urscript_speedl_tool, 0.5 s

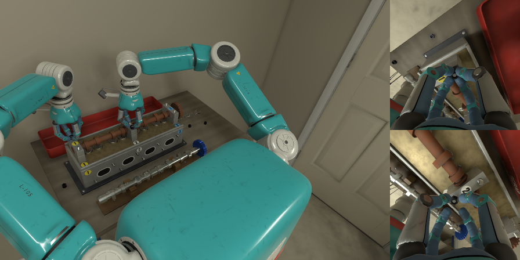R -154 554 673, 0 100 0, 69 0 73, 23, tips 0 -18 123, 18 0 123, 0 18 123, -18 0 123. L -332 568 593, 0 100 0, -83 0 56, 8, tips 0 10 123, 11 0 123, 0 -10 122, -9 0 122. Base. Camera 732, 8 64 76, 99 -12 0

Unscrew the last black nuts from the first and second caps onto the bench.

speedl(in_tool([0.000, 0.000, 0.016, 0.00, 0.00, 0.00]), a=5) # right
rq_move(209) # right
set_thumb([0.000, 0.000, 0.000]) # right
set_index([0.000, 0.000, 0.000]) # right
set_middle([0.000, 0.000, 0.000]) # right
set_ring([0.000, 0.000, 0.000]) # right
speedl(in_tool([-0.001, -0.001, -0.003, 0.00, -0.01, -2.10]), a=5) # left
rq_move(255) # left
set_thumb([0.000, 0.000, 0.000]) # left
set_index([0.000, 0.000, 0.000]) # left
set_middle([0.000, 0.000, 0.000]) # left
set_ring([0.000, 0.000, 0.000]) # left
set_base([0.000, 0.000, 0.000])
